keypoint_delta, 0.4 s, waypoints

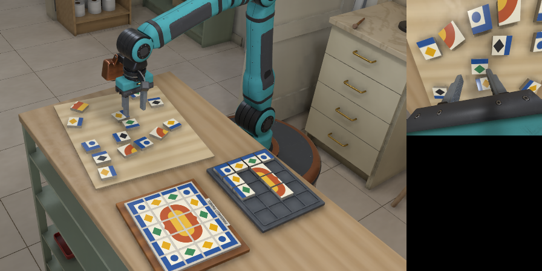R -140 895 1312, 0 100 0, -77 0 -64, 53. Camera 1824, 5 60 80, 100 -9 0

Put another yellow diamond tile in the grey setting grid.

R451516531497500503498500501
